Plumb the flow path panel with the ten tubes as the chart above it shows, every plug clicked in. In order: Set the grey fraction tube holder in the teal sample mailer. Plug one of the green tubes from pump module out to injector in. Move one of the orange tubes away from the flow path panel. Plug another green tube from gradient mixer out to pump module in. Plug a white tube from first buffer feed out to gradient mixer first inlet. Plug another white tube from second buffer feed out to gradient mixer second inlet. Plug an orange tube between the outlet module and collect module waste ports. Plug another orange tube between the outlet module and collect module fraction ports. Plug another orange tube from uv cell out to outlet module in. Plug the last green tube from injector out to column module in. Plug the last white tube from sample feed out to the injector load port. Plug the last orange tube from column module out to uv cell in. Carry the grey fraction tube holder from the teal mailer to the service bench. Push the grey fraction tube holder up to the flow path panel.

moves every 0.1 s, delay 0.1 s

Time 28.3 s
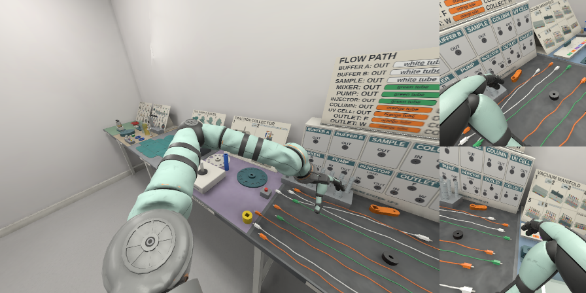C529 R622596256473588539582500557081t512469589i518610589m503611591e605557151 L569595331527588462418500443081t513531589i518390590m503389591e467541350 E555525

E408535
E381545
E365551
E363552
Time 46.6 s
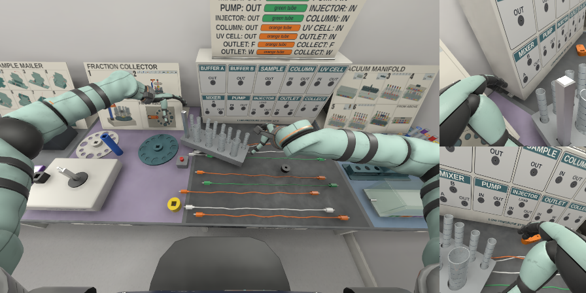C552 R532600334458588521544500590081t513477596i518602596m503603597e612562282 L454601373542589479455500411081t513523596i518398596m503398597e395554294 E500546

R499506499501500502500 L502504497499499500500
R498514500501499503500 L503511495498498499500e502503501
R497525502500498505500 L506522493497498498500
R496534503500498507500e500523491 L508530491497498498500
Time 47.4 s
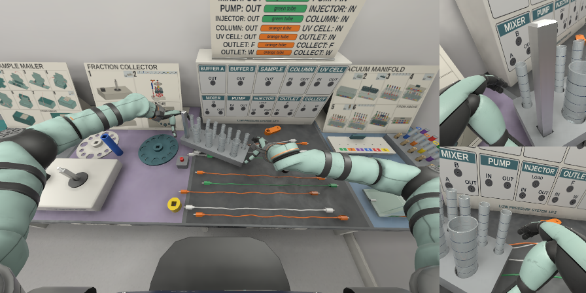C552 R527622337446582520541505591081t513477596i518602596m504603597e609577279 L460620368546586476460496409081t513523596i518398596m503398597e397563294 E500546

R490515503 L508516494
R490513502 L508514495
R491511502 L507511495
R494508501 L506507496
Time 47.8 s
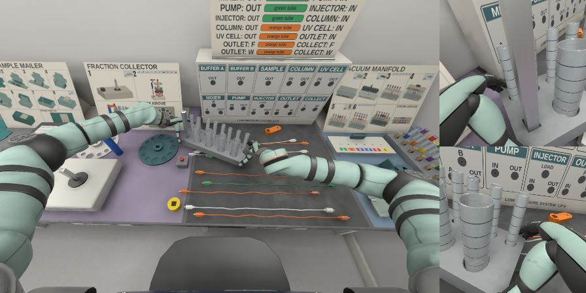C552 R523629339446582520541504591081t513477596i518602596m504603597e605583280 L463626366545586475459495409081t513524595i518398596m503398597e399566294 E500546

R497503500 L503503497
hold
Lt499500500
hold
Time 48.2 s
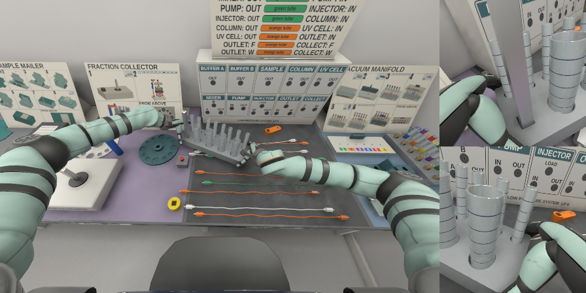C552 R522630339446582520541504591081t513476596i518602596m504603597e604584280 L464627365545586475459495409081t514524595i518398596m503398597e399567295 E500546

hold
L500499499500500500500
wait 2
Lt498499501
Rt500497498i500503498m500502498 Lt498503498i500497498m500497498
Rt500495496i500504497m500503497 Lt498504497m500496497
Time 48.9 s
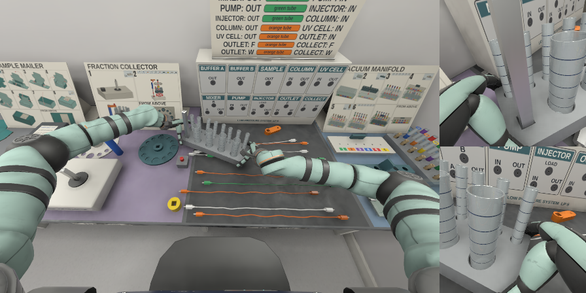C552 R522630339446582521541504591081t513476595i518602596m504603597e604584280 L464627365545586475459494409081t513525595i518397596m503397597e399566295 E500546

Rt500496496 Li500497498
Rt499497497 Lt499502498
hold
R501499499501499501500t500501500 L500500500501500498500
R502500498502498502500 L499500500501501497500
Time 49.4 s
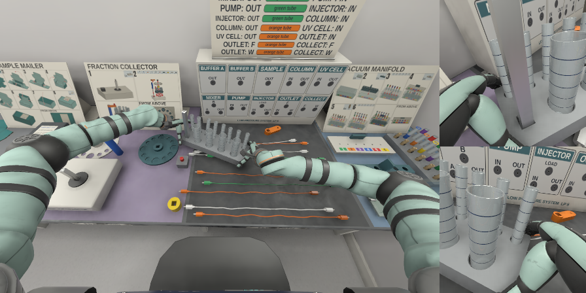C552 R522630339446582521541504591081t512471591i518606593m503606594e605584280 L464627365545586475459495409081t513529592i518394594m503394594e399567295 E500546

R503500498503498503500t500502501 L498501499501502496500t498499500
R504501498504498504500 L498501499501502494500t498499501
R504501497504497505500t499502502 L497501499500503494500t497498501
R503500497504497504500t499502502 L497501500500503494500t498498502
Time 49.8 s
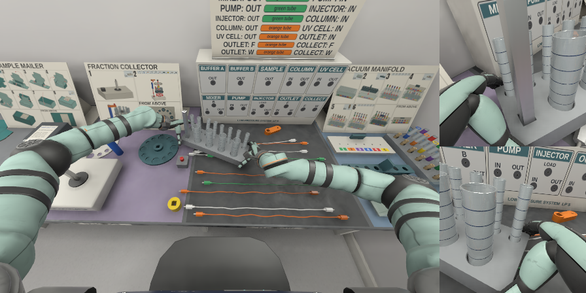C552 R523630338440577522537501593081t513472591i518606593m503606594e608585276 L463628365551582473456498410081t512528592i518394594m503394594e399572293 E500546

R502499497504498503500 L498499500501502495500
R502499497503498503500 L498499498501501496500t501499501
Lt501500500
R500499498 L499498498
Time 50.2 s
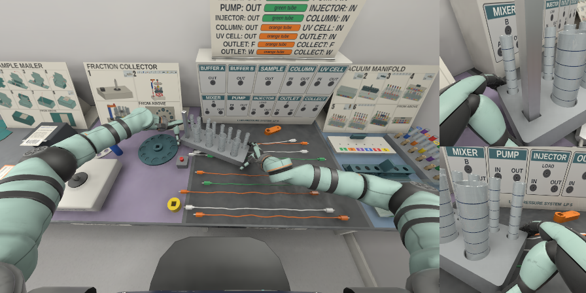C552 R524630337437574524534499594081t513473593i518606593m503606594e609585273 L462628365555579473454501411081t512527593i518394594m503394594e399575292 E500546

hold
hold
hold
R499499500t500501501i500496502m500498502 L502499499t500498502i500504503m500503502
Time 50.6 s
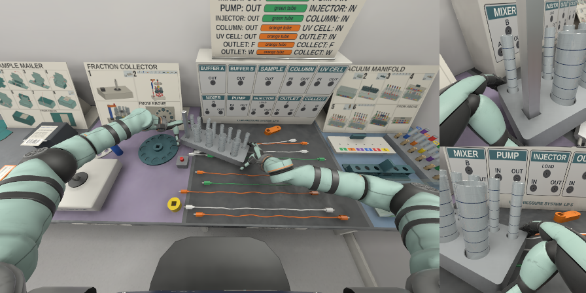C552 R524631337437574524534499594081t513473593i518606593m503606594e609586273 L462628365555579473454501411081t512527593i518394594m503394594e399575292 E500546

R498499501t500504503i500494504m500496504 Lt500495503i500506504m500505504
Rm500496504 L502499499i500506504
Ri500501499m500495503 Li500501500m500505503
Rt500502502m500494504 L500499498t501503498m500505503
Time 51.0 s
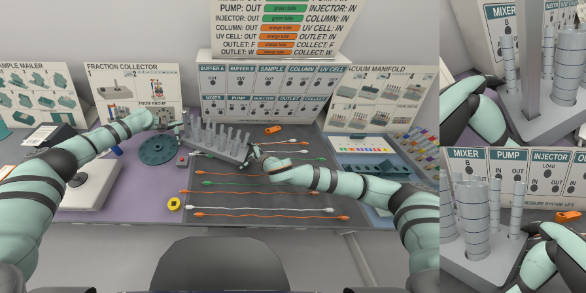C552 R523631338437574524534499594081t513476595i518602596m504602599e609586273 L463628365555579473454502411081t512523595i518399597m503399598e400575292 E500546

Rt500502502m500494504 L500499498m500505503
Rt500502502i500501499m500495503 Li500499499m500504503
Rt500503502i500502499m500499500 Li500499499m500504503
Rt500503502m500500499 Li500498499m500505503
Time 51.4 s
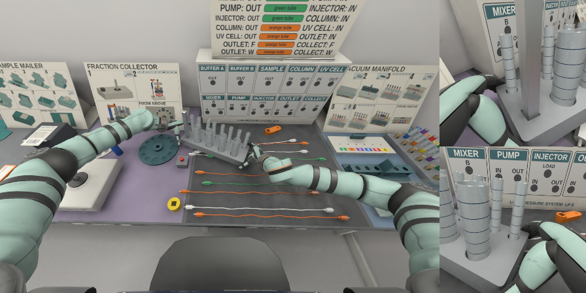C552 R523631338437574524534499594081t513479598i518604594m504598601e609586273 L463628365555579473454502411081t513526594i518398595m503403601e400575292 E500546

Rt500504502 Lm500501500
Lt500487507i499508504m500506501
Lt501472511i499519507m500512501
Lt502459511i499526507m500518501
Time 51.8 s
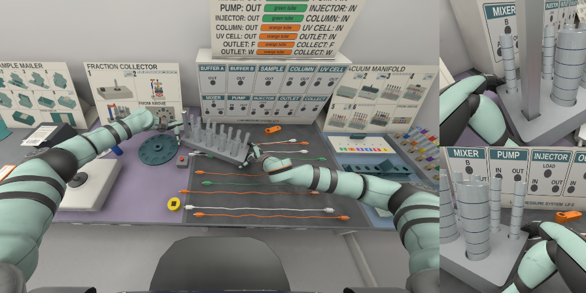C552 R523631338437574524534499594081t513483600i518606593m504599600e609586273 L463628365555579473454502411081t513519598i518402598m503406602e400575292 E500546

Li499522505m500519501
Lt504464506i499523506m500521502
Rt500511503i499492504m500493501 L501499498500500500500m500521502
Rt501529506i499482508m500487503 Lt503465505i499523506
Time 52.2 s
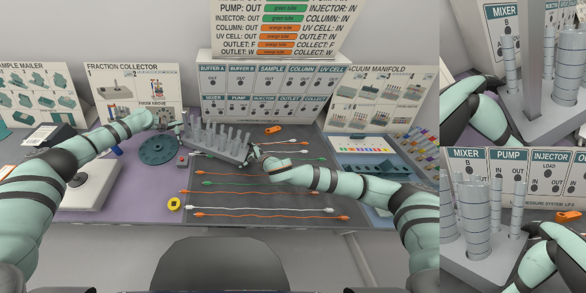C552 R523631338437574524534499594081t512485600i518604594m503599600e609586273 L463628365555579473453502411081t513515601i518405599m503408603e400575292 E500546

Rt503543503i499474508m500482503
Rm500481503
Ri499477507m500480503
hold
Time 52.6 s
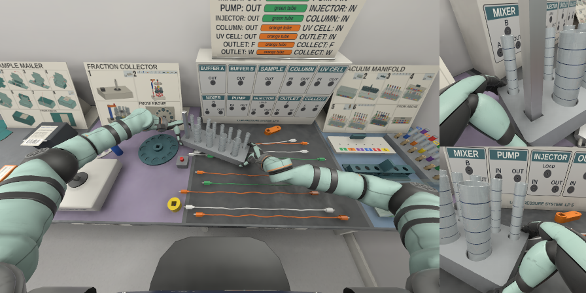C552 R524631338437574524534499594081t512492602i519598597m503598600e609586273 L463628365555579473454502411081t513515601i518406599m503408603e400575292 E500546

Rt503536501m501479503
hold
hold
R499496499500501499500 L501497498500500500500t502465505m501521502
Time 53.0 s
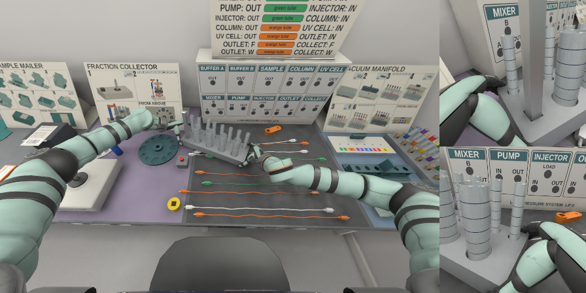C552 R524631338437574524534499594081t512491602i519597597m503597601e609586273 L462628365555579473453502412081t513515601i518406599m503408603e400575292 E500546

R498492499500501498500 L501495498500500499500
R498488499501501497500 L500492498501500498500
R499485498502501497500 L500489498502499498500
R499485498502501497500t504539501i498481505 L501489497502499498500
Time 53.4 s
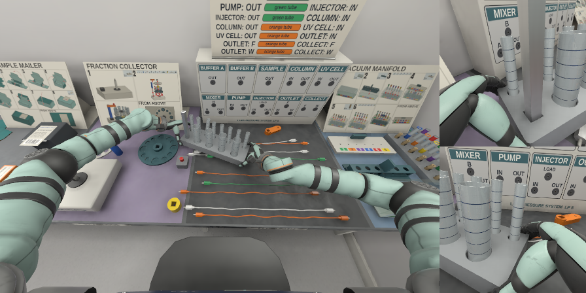C552 R523627337439575525534496594081t512490602i518597598m502597601e609584273 L462627364557578473454504412081t512516601i517406599m503409604e399575290 E500546

R499487499 L501490497501500498500
Lt503465505m501521501
R500495500 L501495499
hold
